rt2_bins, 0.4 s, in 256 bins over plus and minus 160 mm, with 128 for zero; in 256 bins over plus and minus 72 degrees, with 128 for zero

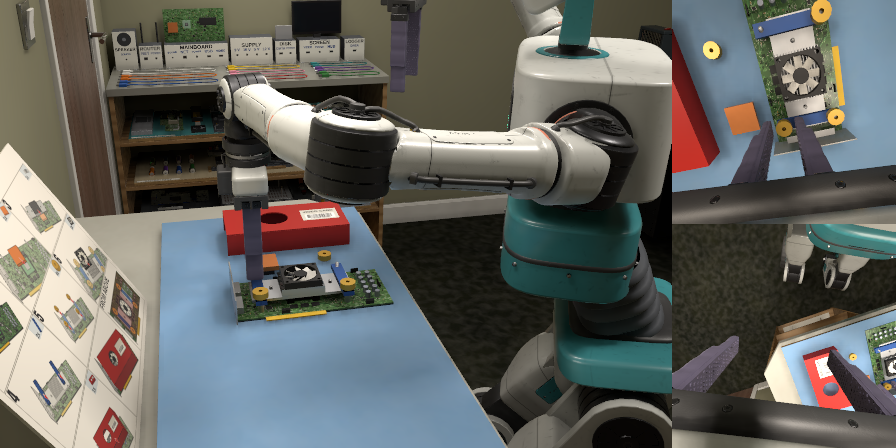R 339 -155 1126, 0 0 -100, 0 100 0, 128. L 497 206 906, 0 0 -100, -40 92 0, 32. Base. Camera 137 1061 1393, 24 -88 -41, -97 -26 0

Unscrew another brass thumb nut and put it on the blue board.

0 128 128 128 128 128 128 0 128 128 128 128 128 125 231 128 128 128
